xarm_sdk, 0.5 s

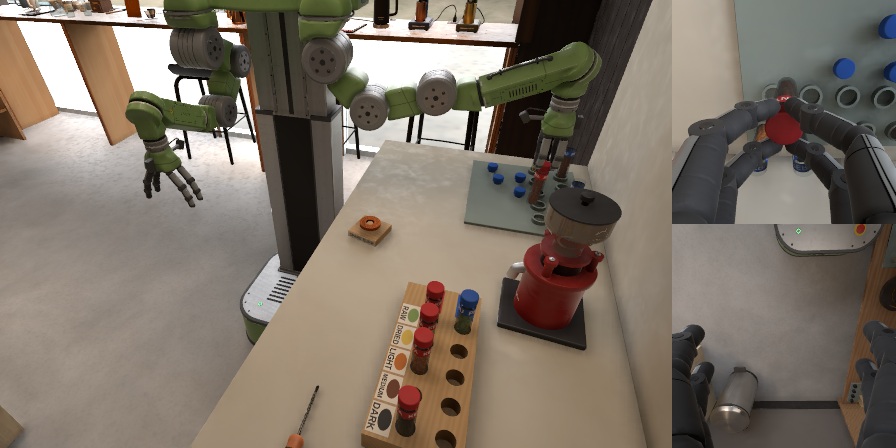R 338 -190 99, 0 0 -100, 0 100 0, 126, tips 18 -74 147, 18 74 147, -18 74 147, -18 -74 147. L 12 773 180, -1 1 -100, -100 -2 1, 2, tips 20 7 146, 18 -11 146, -18 -8 146, -18 9 146. Base. Camera 1071 596 711, -74 -29 -61, -34 94 -3
right.set_servo_cartesian([337.7, -189.9, 98.6, -179.9, -0.1, 180.0])
right.set_gripper_position(850)
right.move_thumb(18.4, -73.8, 146.7)
right.move_index(18.4, 73.6, 146.7)
right.move_middle(-18.4, 73.6, 146.7)
right.move_ring(-18.4, -73.6, 146.7)
left.set_servo_cartesian([11.8, 772.8, 179.6, 179.7, 0.3, -89.1])
left.set_gripper_position(16)
left.move_thumb(20.3, 7.3, 145.9)
left.move_index(18.4, -11.1, 146.4)
left.move_middle(-18.4, -8.2, 146.0)
left.move_ring(-18.4, 9.2, 146.4)
base.move(0.0, 0.0, 0.0)

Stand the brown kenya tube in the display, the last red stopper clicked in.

right.set_servo_cartesian([338.0, -190.0, 98.3, -179.9, -0.1, 180.0])
left.set_servo_cartesian([73.7, 741.0, 198.0, 179.9, -0.2, -89.1])
left.set_gripper_position(0)
left.move_thumb(18.3, -4.3, 140.1)
left.move_index(18.4, 7.8, 137.4)
left.move_middle(-18.4, 8.6, 137.9)
left.move_ring(-18.4, -8.9, 137.4)
